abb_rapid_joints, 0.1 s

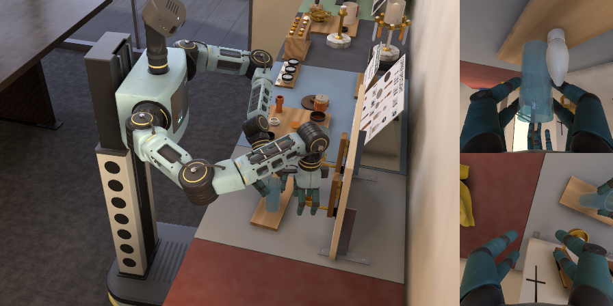R joints 88 46 -70 78 84 -107 -72, 549 -296 973, 1 0 -100, -21 98 0, 56, tips 19 -36 131, 19 37 131, -19 36 131, -19 -36 131. L joints 79 24 -102 110 -146 34 142, 449 -132 853, 39 -71 -58, 88 48 0, 42, tips 19 29 130, 19 -30 130, -19 -27 130, -19 25 130. Torso joints 616. Base. Camera 526 -1338 1950, -14 77 -62, 98 18 0
T_ROB_R: MoveAbsJ [87.8,46.4,-70.1,77.5,84.1,-107.1,-71.9], vmax, fine, tool0;
T_ROB_R: g_MoveTo 56.4;
T_ROB_R: Set_thumb [18.8,-36.1,131.0];
T_ROB_R: Set_index [18.6,36.5,130.9];
T_ROB_R: Set_middle [-18.6,36.2,130.9];
T_ROB_R: Set_ring [-18.6,-36.4,130.8];
T_ROB_L: MoveAbsJ [79.1,24.1,-101.6,110.0,-146.2,34.4,142.3], vmax, fine, tool0;
T_ROB_L: g_MoveTo 42.2;
T_ROB_L: Set_thumb [18.7,28.6,130.2];
T_ROB_L: Set_index [18.6,-29.8,130.5];
T_ROB_L: Set_middle [-18.6,-26.5,130.4];
T_ROB_L: Set_ring [-18.6,24.8,130.4];
Set_torso [616.2];
Set_base [0.0,0.0,0.0];

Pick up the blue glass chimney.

T_ROB_R: MoveAbsJ [87.6,46.6,-70.0,78.1,84.2,-107.0,-71.6], vmax, fine, tool0;
T_ROB_R: g_MoveTo 56.9;
T_ROB_R: Set_thumb [19.1,-36.1,131.3];
T_ROB_R: Set_index [18.6,37.3,130.9];
T_ROB_R: Set_middle [-18.6,36.0,130.9];
T_ROB_R: Set_ring [-18.6,-36.8,130.8];
T_ROB_L: MoveAbsJ [81.3,24.2,-100.5,111.5,-143.4,35.7,141.9], vmax, fine, tool0;
T_ROB_L: g_MoveTo 27.7;
T_ROB_L: Set_thumb [18.6,12.6,126.4];
T_ROB_L: Set_index [18.6,-4.3,122.5];
T_ROB_L: Set_middle [-18.6,-3.7,122.7];
T_ROB_L: Set_ring [-18.6,3.5,122.6];
